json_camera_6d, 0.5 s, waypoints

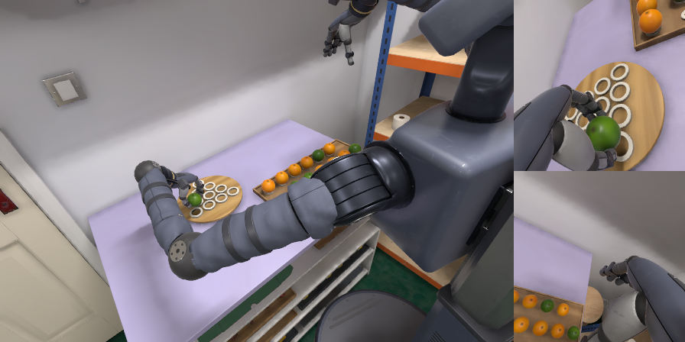R 246 -345 804, 11 78 62, -38 -54 75, 96, tips 15 -12 123, 21 106 124, 4 106 125, -13 107 122, -28 104 102. L -219 98 928, 12 78 62, -45 60 -66, 42, tips 15 -18 124, 24 -75 125, 6 -75 125, -10 -42 56, -22 -42 51. Base. Camera 706, -11 -78 -62
{"right": {"position": [0.246, -0.345, 0.804], "rotation": [-0.919, 0.319, -0.233, -0.378, -0.539, 0.752], "gripper": 0.096, "thumb": [0.015, -0.012, 0.123], "index": [0.021, 0.106, 0.124], "middle": [0.004, 0.106, 0.125], "ring": [-0.013, 0.107, 0.122], "little": [-0.028, 0.104, 0.102]}, "left": {"position": [-0.219, 0.098, 0.928], "rotation": [0.886, 0.199, -0.419, -0.448, 0.599, -0.663], "gripper": 0.042, "thumb": [0.015, -0.018, 0.124], "index": [0.024, -0.075, 0.125], "middle": [0.006, -0.075, 0.125], "ring": [-0.010, -0.042, 0.056], "little": [-0.022, -0.042, 0.051]}, "base": [0.000, 0.000, 0.000]}

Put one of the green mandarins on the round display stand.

{"right": {"position": [0.246, -0.345, 0.804], "rotation": [-0.919, 0.318, -0.233, -0.378, -0.539, 0.752], "gripper": 0.096, "thumb": [0.015, -0.012, 0.123], "index": [0.021, 0.106, 0.124], "middle": [0.004, 0.106, 0.125], "ring": [-0.013, 0.107, 0.122], "little": [-0.028, 0.104, 0.102]}, "left": {"position": [-0.227, 0.102, 0.929], "rotation": [0.879, 0.212, -0.428, -0.464, 0.591, -0.660], "gripper": 0.028, "thumb": [0.016, -0.035, 0.121], "index": [0.023, -0.067, 0.123], "middle": [0.006, -0.068, 0.123], "ring": [-0.011, -0.042, 0.056], "little": [-0.022, -0.042, 0.051]}, "base": [0.000, 0.000, 0.000]}
